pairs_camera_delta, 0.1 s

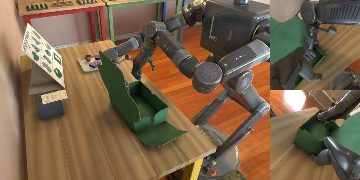R -60 35 1087, 1 81 59, 54 49 -68, 6, tips 15 36 124, 21 57 124, 4 58 124, -12 56 121, -28 57 109. L 53 -88 1024, 33 68 65, 90 -43 0, 68, tips 15 -5 125, 21 -88 125, 4 -88 125, -12 -89 122, -27 -90 109. Base. Camera 1463, -1 -81 -59

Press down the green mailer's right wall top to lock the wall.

R: position x=+0 y=+3 z=+4 rotation rx=+0.2 ry=+0.0 rz=+0.2 grip=-5 thumb thumb_x=+0 thumb_y=+6 thumb_z=-2 index index_x=+0 index_y=-3 index_z=-1 middle middle_x=+0 middle_y=+0 middle_z=-1 ring ring_x=+0 ring_y=-1 ring_z=+0 little little_x=+0 little_y=+0 little_z=+0 | L: position x=-13 y=-4 z=+37 rotation rx=-1.5 ry=+1.5 rz=-0.5 grip=-1 thumb thumb_x=+0 thumb_y=+0 thumb_z=+0 index index_x=+0 index_y=+1 index_z=+0 middle middle_x=+0 middle_y=+1 middle_z=+0 ring ring_x=+0 ring_y=+0 ring_z=+0 little little_x=+0 little_y=-1 little_z=+0 | base forward=+0 left=+0 turn_left=+0.0
